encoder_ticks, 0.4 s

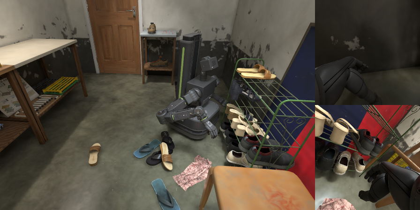R joints -45 61 64 141 69 -74 30, 360 -386 331, 13 5 -99, 99 -8 13, 31, tips 12 17 104, 18 61 105, 4 61 105, -10 62 102, -23 63 92. L joints -42 35 6 129 -23 -51 104, 355 369 94, 53 -10 -84, -53 -82 -23, 78, tips 13 7 104, 17 -83 106, 3 -86 105, -11 -86 102, -23 -82 89. Torso joints 12. Base. Camera 667 -1352 1166, -55 64 -53, 76 65 1
1534,2738,2771,3650,2830,1205,2390,31,12,17,104,18,61,105,4,61,105,-10,62,102,-23,63,92,1569,2449,2111,3520,1785,1470,3236,78,13,7,104,17,-83,106,3,-86,105,-11,-86,102,-23,-82,89,12,0,0,2048

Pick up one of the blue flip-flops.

1534,2737,2772,3650,2831,1206,2389,31,12,17,104,18,61,105,3,60,105,-10,62,102,-23,63,92,1568,2449,2112,3520,1784,1470,3236,79,13,6,104,18,-87,105,3,-86,105,-11,-86,102,-24,-85,87,12,-17,1,2040
